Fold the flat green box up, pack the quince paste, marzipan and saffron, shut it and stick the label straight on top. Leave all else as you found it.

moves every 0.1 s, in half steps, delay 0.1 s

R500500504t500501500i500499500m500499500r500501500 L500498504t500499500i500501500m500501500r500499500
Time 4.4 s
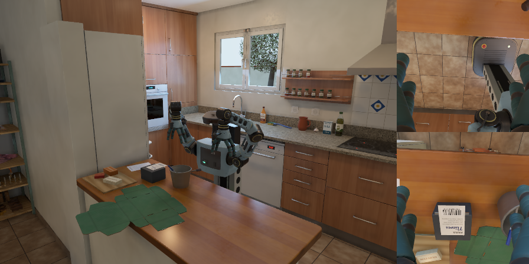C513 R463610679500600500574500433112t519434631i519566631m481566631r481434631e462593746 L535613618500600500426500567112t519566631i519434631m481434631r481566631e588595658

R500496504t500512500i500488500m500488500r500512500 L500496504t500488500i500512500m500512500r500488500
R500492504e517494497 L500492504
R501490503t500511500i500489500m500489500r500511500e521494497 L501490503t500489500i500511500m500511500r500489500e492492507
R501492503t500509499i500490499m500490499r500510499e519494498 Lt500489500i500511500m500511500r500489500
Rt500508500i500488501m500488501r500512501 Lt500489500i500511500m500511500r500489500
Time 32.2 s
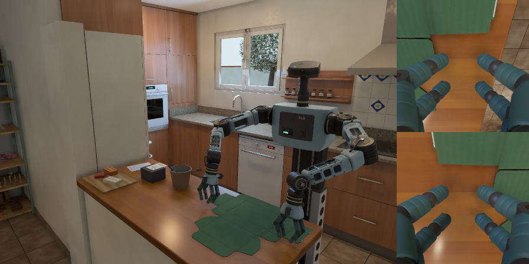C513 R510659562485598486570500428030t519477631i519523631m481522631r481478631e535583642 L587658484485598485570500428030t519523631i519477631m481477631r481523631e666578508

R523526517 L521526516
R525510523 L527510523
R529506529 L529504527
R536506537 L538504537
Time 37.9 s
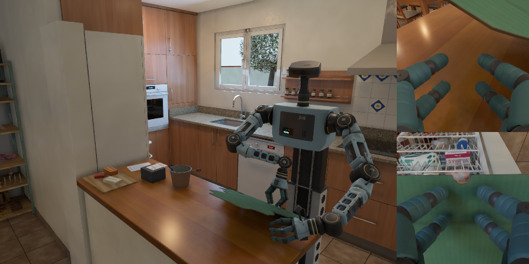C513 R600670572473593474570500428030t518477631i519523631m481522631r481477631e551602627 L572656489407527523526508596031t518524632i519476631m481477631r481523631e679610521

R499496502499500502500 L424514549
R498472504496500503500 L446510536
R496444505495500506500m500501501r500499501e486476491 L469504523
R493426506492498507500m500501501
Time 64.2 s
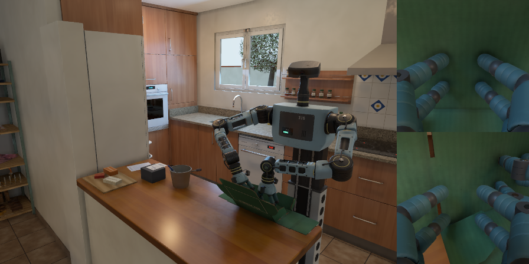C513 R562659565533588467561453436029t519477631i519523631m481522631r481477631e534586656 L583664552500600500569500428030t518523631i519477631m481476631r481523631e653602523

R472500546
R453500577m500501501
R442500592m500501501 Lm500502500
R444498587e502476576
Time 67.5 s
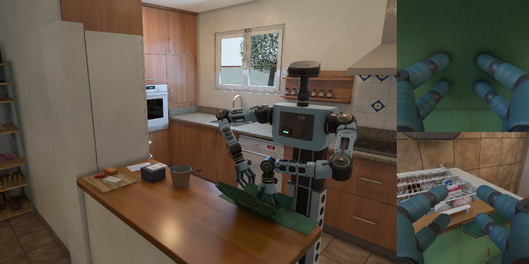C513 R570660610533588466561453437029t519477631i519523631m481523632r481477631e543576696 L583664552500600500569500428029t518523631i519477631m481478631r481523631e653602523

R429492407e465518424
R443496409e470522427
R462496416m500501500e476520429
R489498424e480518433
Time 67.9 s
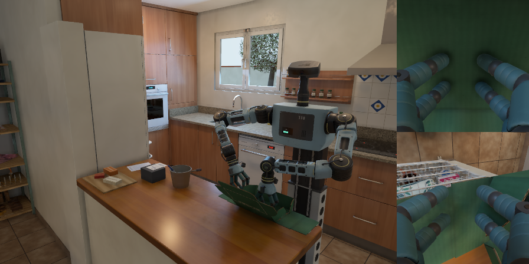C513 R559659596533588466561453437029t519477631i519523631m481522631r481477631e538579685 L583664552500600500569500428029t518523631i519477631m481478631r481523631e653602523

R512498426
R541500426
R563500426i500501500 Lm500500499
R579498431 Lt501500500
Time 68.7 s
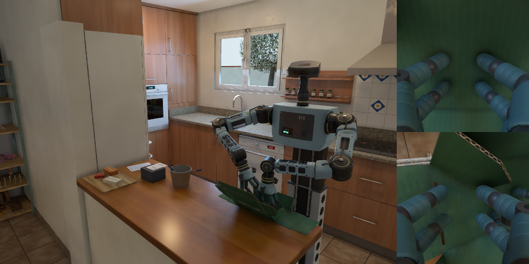C513 R572659576532588466562453437029t519477631i519522631m481523631r481477631e535586665 L583664552500600501569500428029t519523631i519477631m481477631r481523631e653602523

R460500528
R431500549 Lr500500501
R418500563 Lt500501501
R422500563
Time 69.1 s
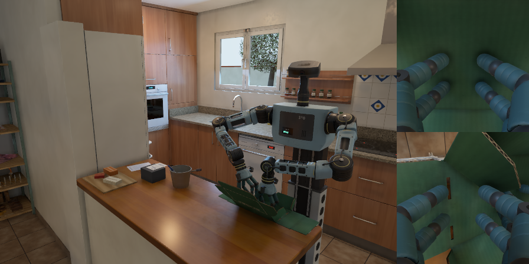C513 R565659581533588466561453437031t519477631i519524631m481523631r481477631e535584671 L583664552500600500569500428029t519523631i519477631m481477631r481523631e653602523

R438500557502500501500i500499500e505474551
R462498548504500506500
R483496545508500511500
R507494552513502519500i500499500 Li500498500
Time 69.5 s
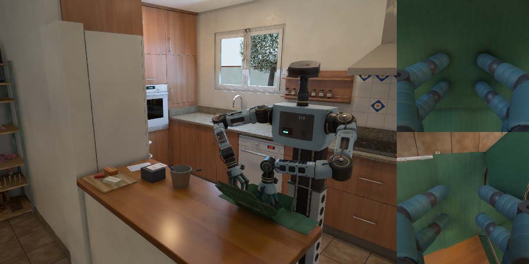C513 R557659589531589467562454436031t519477631i519524631m481523631r481477631e536581677 L583664552500600500569500428029t519523631i519477631m481477631r481523631e653602523

R523492559519502526500
R536490570522502532500
R538488571522502534500 Lt500502501
R530490554517502525500 Li500499501
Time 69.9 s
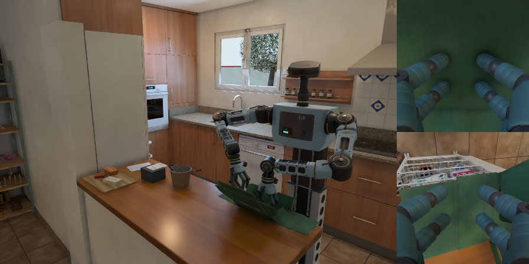C513 R559658599519595475567469432030t519477631i519523631m481523631r481477631e537579682 L583664552500600500569500428029t519522631i519477631m481477631r481523631e653602523

R518494533510502516500
hold
hold
R503500499 Lr500501500
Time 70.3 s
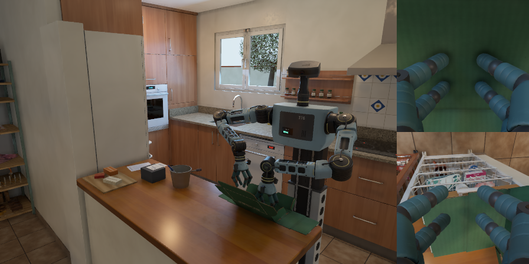C513 R562657605509598480568479430030t519477631i519523631m481523631r481477631e537578685 L583664552500600500569500428029t519523631i519477631m481477631r481523631e653602523

hold
R504504502499500502500t500494500i500506500m500506500r500494500
R521526521490504511500t500492500i500508500m500508500r500492500
R539548540482506520500 Lt500503501
R548556549478506518500 Lr500501501
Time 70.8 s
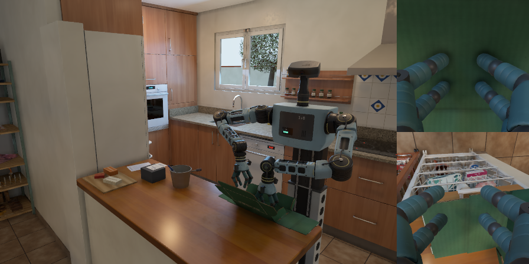C513 R563661607505597477568480430043t519470631i519529631m481529631r481471631e539579687 L583664552501600500569500428029t519523631i519477631m481477631r481523631e653602523

R544552543477504511500 Li500498501
R530544530473504510500
R518544517468506516500 Lt500503500
R513544510466510526500
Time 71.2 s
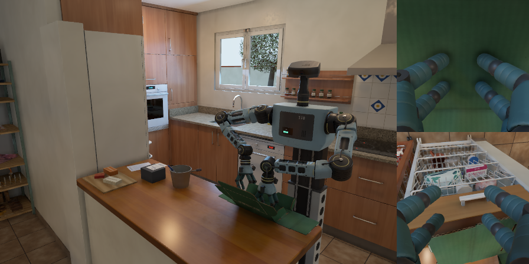C513 R568668612497593464568475431045t519469631i519531631m481531631r481469631e542581693 L583664552500600500569500428029t519523631i519477631m481477631r481523631e653602523

R511544505467514533500
R510544502463516536500
R507544499462516535500
R501536494463514531500 Lt500500501
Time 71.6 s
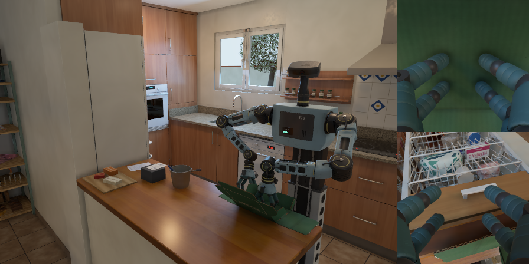C513 R569675613481585450567474430046t519469631i519531631m481531631r481469631e544586694 L583664552500600500569500428031t519525631i519477631m481477631r481523631e653602523

R492528485469512529500
R476522471470512530500e509552471
R464518459470512532500e507554461 Lr500501500
R459516455470512532500
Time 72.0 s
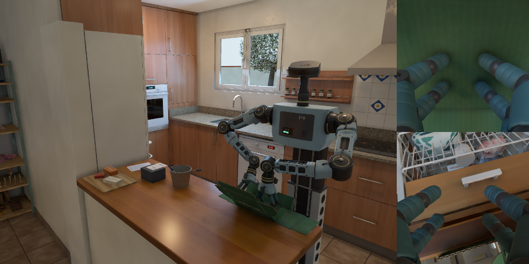C513 R567679610464570438567473431046t519469631i519531631m481531631r481469631e547594692 L583664552500600500569500428031t519524631i519477631m481477631r481523631e653602523

R461508455471510529500 Lt500499500
R473482468477508516500
R486452482485504504500
R499426493493500490500
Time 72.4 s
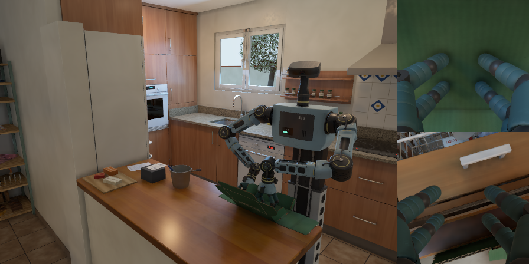C513 R561679604453555431567471431046t519469631i519531631m481531631r481469631e548601686 L583664552501600500569500428031t519524631i519477631m481477631r481523631e653602523

R503416493502494481500
R508418488511488476500 Lt500499500
R509426485515480472500
R511438485514472469500
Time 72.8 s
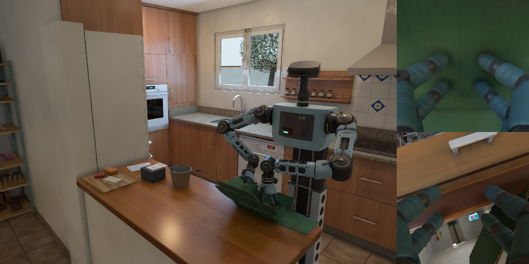C513 R561668603460560431566467433046t519469631i519531631m481530631r481469631e546594691 L583664552500600500569500428031t519524631i519477631m481477631r481523631e653602523

R509448486511464467500 Lr500502500
R506458487515462467500m500502501
R501460487522464468500m500503501 Lt500498500
R500458482529468471500 Lr500502501
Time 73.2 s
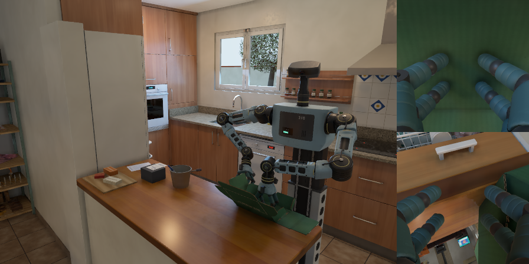C513 R562660601486573433572461442046t519469631i519531631m481530631r481469631e545580698 L583664552500600500569500428031t519524631i519477631m481477631r481524631e653602523

R499454479533470471500m500503500 Lr500501501
R497454474534470470500
R493456472531470466500
R487458467526470459500m500502500 Lt500498500
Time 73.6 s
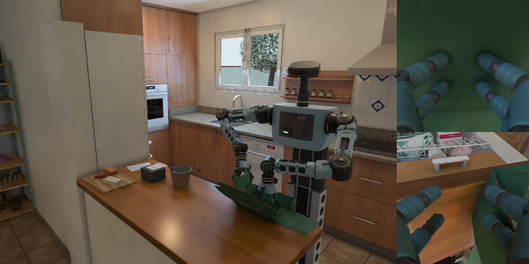C513 R562655599503583444574461445046t519469631i519531631m481532631r481469631e543576697 L583664552500600500569500428031t519524631i519476631m481477631r481524631e653602523

R482458463519474454500
R480456458511480448500 Li500499500
R482456454506488445500e475498451
R485460456499498446500m500501500e480502458 Lr500500501
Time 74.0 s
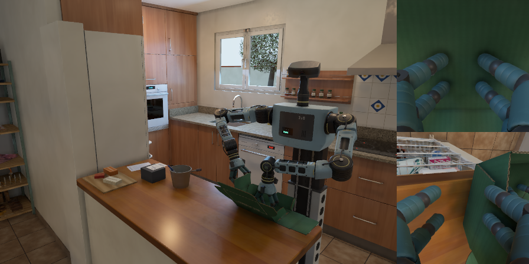C513 R559649594534584457568447450046t519469631i519531631m481531631r481469631e538574688 L583664552500600500569500428031t519523631i519476631m481477631r481523631e653602523

R490466460493504453500 Lt500498500
R496476471494506466500
R496488485496506480500 Li500500501
R482510500496506489500 Lt500498500r500501500
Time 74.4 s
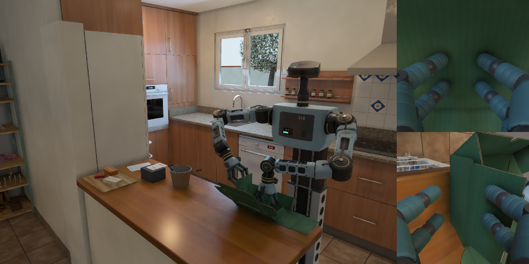C513 R558644589549574454555433450046t519469631i519531631m481531631r481469631e537575684 L583664552500600499569499428031t519523631i519476631m481477631r481523631e653602523

R463530514494508493500
R440546525494508495500 Li500501501
R428554532497508496500
R429558540498506499500
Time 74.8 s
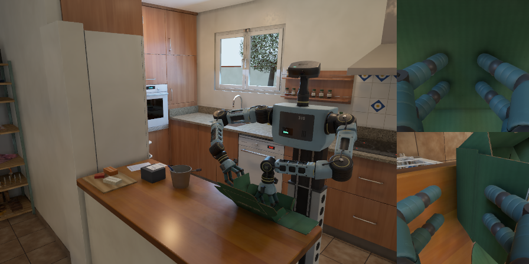C513 R552649591550571451550429450046t519469631i519531631m481531631r481469631e537576685 L583664552500600500569500428031t519523631i519476631m481477631r481523631e653602523

R439556542m500501500
R461542532 Li500501500
Rm500499500
hold
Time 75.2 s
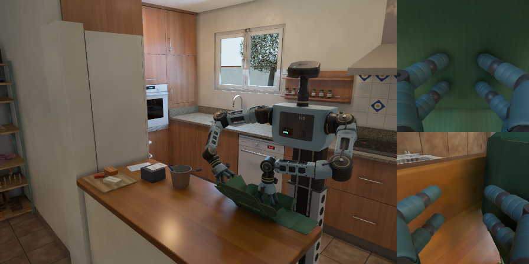C513 R542657596550570449549429450046t519469631i519531631m481532631r481469631e538579686 L583664552500600500569500428031t519523631i519476631m481477631r481524631e653602523

Lr500500501
R500500500
Lt500497499
L504506500t500498499i500501500m500499500r500501500
L505480498
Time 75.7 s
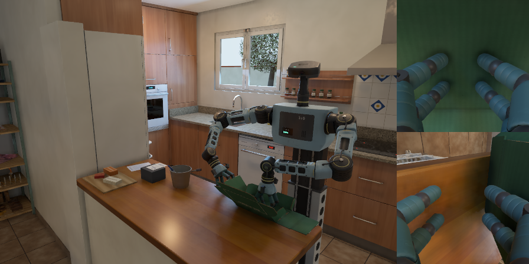C513 R542657597549571449549429450046t519469631i519531631m481531631r481469631e538579686 L583664552500600500569500428029t519522631i519476631m481477631r481524631e653602523

L509446495t500502500e503476484
L511408492t500503501i500499500
L511386490i500499500
L515392487
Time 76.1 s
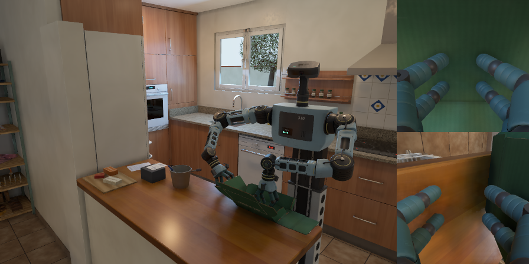C513 R541657597550571449549429450046t519469631i519531631m481531631r481469631e538579686 L583658551500600500569500428029t519523631i519477631m481476631r481524631e654599521

L516410481
L518434471
L524454458
L534468436
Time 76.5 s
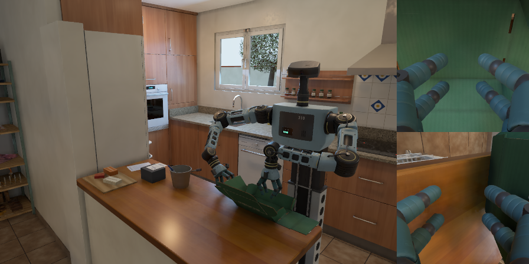C513 R541657597550570449549429450046t519469631i519531631m481531631r481469631e538579686 L585643549500600500569500428031t519524631i519476631m481476631r481524631e655594517

L543478417
L554484395
L557492388
L545514413
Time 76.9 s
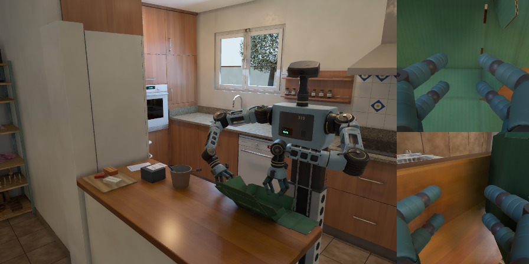C513 R541657597550570449549429450046t519469631i519531631m481531631r481469631e538579686 L591639538500600500569500428031t519524631i519476631m481476631r481524631e663591513

L528538449
L512554479
L504556495
L502542501
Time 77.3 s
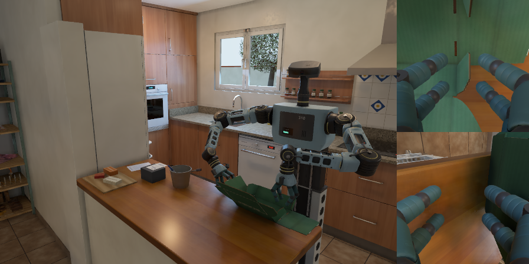C513 R542657597549571449549429449046t519469631i519531631m481531631r481469631e538579686 L596644526500600500569500428031t519524631i519476631m481476631r481524631e671592511

hold
hold
hold
hold
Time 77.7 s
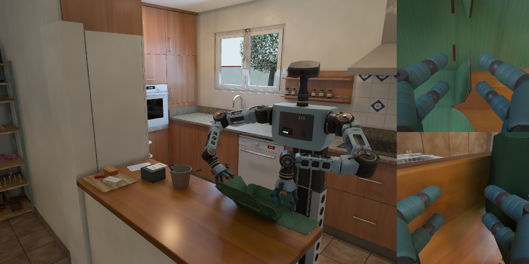C513 R542657597549571449549429450046t519469631i519531631m481531631r481469631e538579686 L596648526500600500569500428031t519524631i519476631m481476631r481524631e671593511

hold
hold
hold
L507498499
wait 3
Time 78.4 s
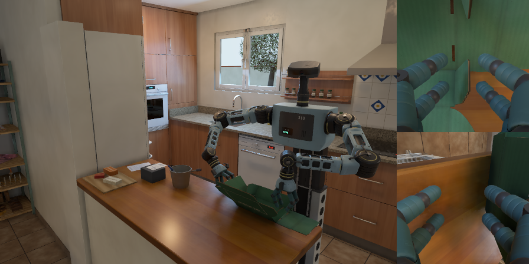C513 R541657597549571449549429450046t519469631i519531631m481531631r481469631e538579686 L597648526500600500569500428031t519524631i519476631m481476631r481524631e672593511

hold
Lm500503501r500496500
Lm500506499r500493499
Lm500507499
Lm500507498r500493498
Lm500506498r500494498
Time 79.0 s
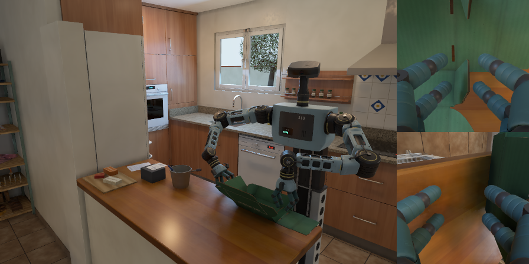C513 R542657597549571449549429450046t519469631i519531631m481531631r481469631e538579686 L597648526500600500569500428031t519524631i519476631m481481630r481518631e672593511

Lm500506499r500494499
Lm500505499r500495499
Lm500505499r500495499
Lm500505499r500495499
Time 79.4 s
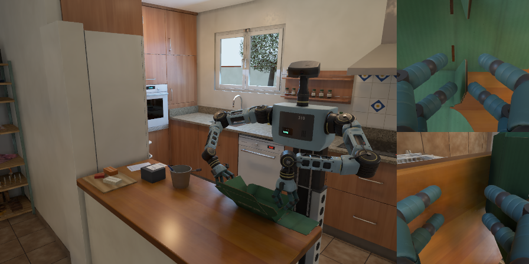C513 R542657597549571449549429449046t519469631i519531631m481531631r481469631e538579686 L597648526500600500569500428031t519524631i519476631m481487629r481513629e672593511

Lm500505499r500495499
Lm500505499r500495499
Lm500505499r500495499
Lr500494498
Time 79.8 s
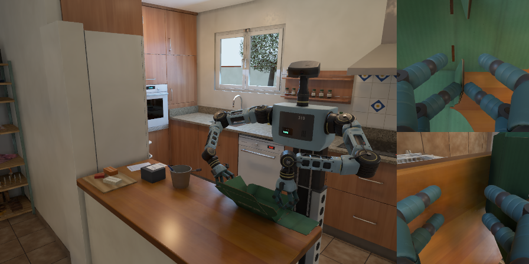C513 R542657597549571449549429449046t519469631i519531631m481531631r481469631e538579686 L597648526500600500569500428031t519524631i519476631m481492628r481508629e672593511

Lm500505498
L504500502
L514506513
L524512524
L533520533
L536528537e520506500
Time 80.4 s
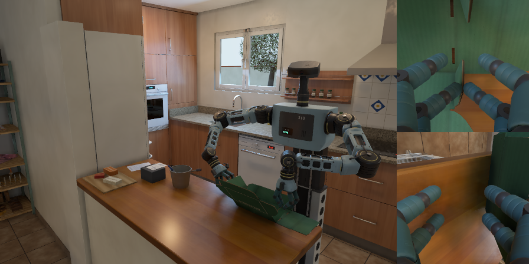C513 R541657597550571449549429450046t519469631i519531631m481531631r481469631e538579686 L598649528500600500569500428031t519524631i519476631m481492628r481508629e674593511

L535536534
L531538532
L523530522
hold
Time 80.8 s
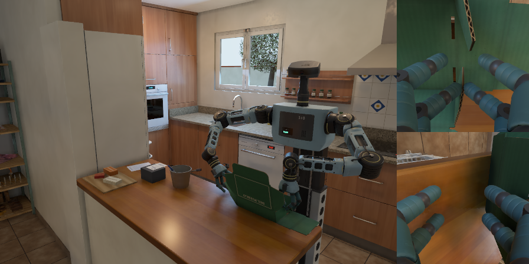C513 R542657597549571449549429449046t519469631i519531631m481531631r481469631e538579686 L603654534500600500569500428031t519524631i519476631m481492628r481508629e677595512

hold
L504502502
hold
hold
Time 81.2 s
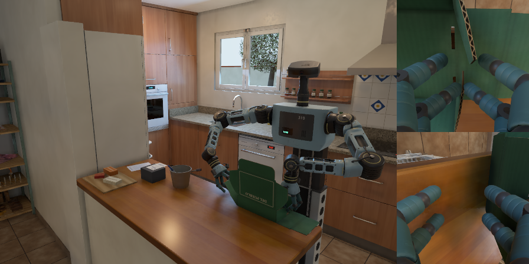C513 R541657597550571449549429450046t519469631i519531631m481531631r481469631e538579686 L604656535500600500569500428031t519524631i519476631m481492628r481508629e677595512

Lt500496501i500503501
Lt500489497i500507498
Lt500489497
Lt500489496i500507498
Lt500490497i500507498
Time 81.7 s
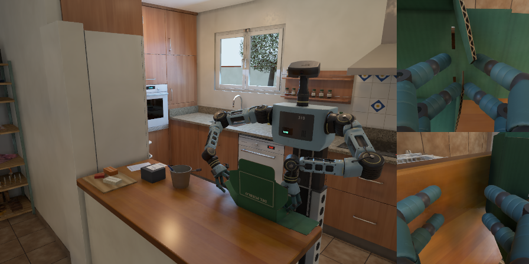C513 R541657597549571449549429449046t519469631i519531631m481531631r481469631e538579686 L604656535500600500569500428016t519514629i519482630m481492628r481508629e677595512

Lt500491497i500506498
Lt500492497i500506498
Lt500492497i500506498
hold
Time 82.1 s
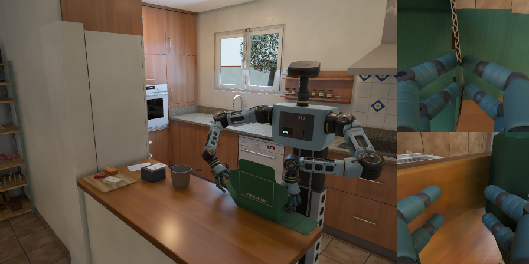C513 R542657597549571449549429449046t519469631i519531631m481531631r481469631e538579686 L604656535500600500569500428001t519505626i519488628m481492628r481508629e677595512

Lt500493497i500506497
Lt500492496
Lt500492495
Lt500491495
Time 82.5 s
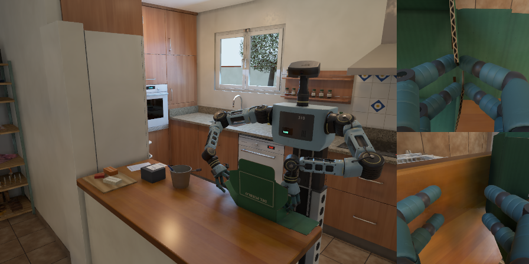C513 R542657597549571449549429449046t519469631i519531631m481531631r481469631e538579686 L604656535500600500569500428000t519502625i519487628m481492628r481508629e677595512

Lt500491494i500506498
L502502501t500491494
L500512500
L496524500
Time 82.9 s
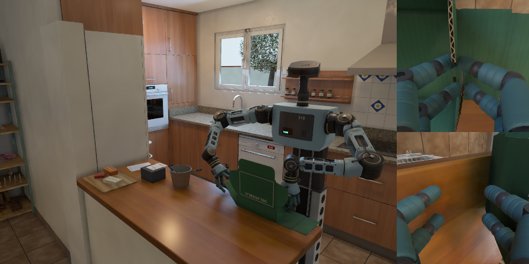C513 R542657597549571449549429449046t519469631i519531631m481531631r481469631e538579686 L604656535500600500569500428000t519500624i519485628m481492628r481508629e677595512

L493534501
L491542500
L492544503
L494542504
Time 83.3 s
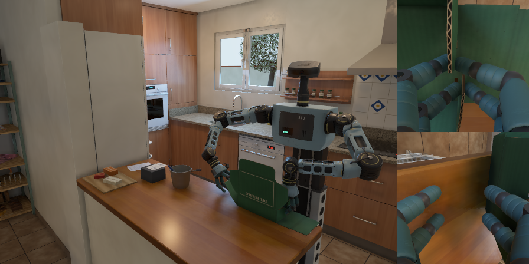C513 R541657597549571449549429449046t519469631i519531631m481531631r481469631e538579686 L602660534500600500569500428000t518498622i519483629m481492628r481508629e675597513

L498532504
hold
hold
hold
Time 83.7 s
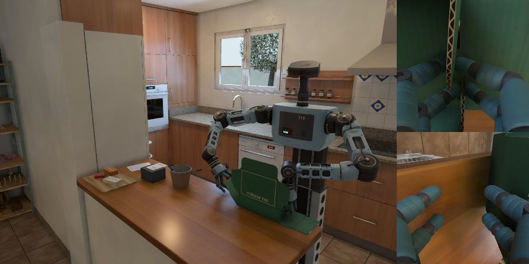C513 R541657597549571449549429450046t519469631i519531631m481531631r481469631e538579686 L601664535500600500569500428000t518497622i519483629m481492628r481508628e674598514

hold
hold
R508494497
R514488493
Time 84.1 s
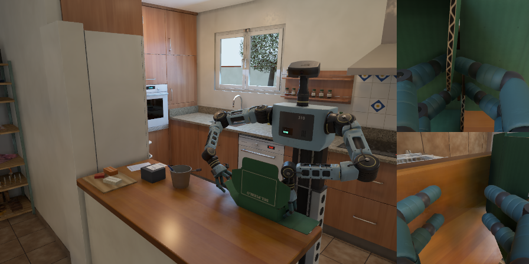C513 R542657597550571449549429450046t519469631i519531631m481531631r481469631e538579686 L601664535500600500569500428000t518497622i519483629m481492628r481508628e674598514

R517472492
R518456489
R521446483
R526444477
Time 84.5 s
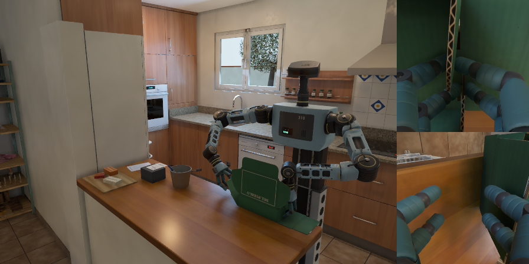C513 R543653595549571449549429449046t519469631i519531631m481531631r481469631e538578687 L601664535500600500569500428000t518497622i519483629m481492628r481508628e674598514

R535450468
R542456458
R553466448499500497500e487496472
R559476439495500496500
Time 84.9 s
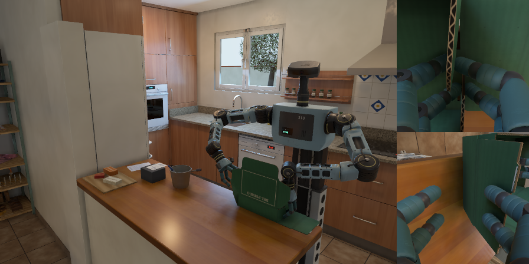C513 R548646590549571449549429449046t519469631i519531631m481531631r481469631e538576687 L601664535500600500569500428000t518497622i519483629m481492628r481508628e674598514

R565490436493500492500
R565500436491500491500
R564512439
R556518447498500499500
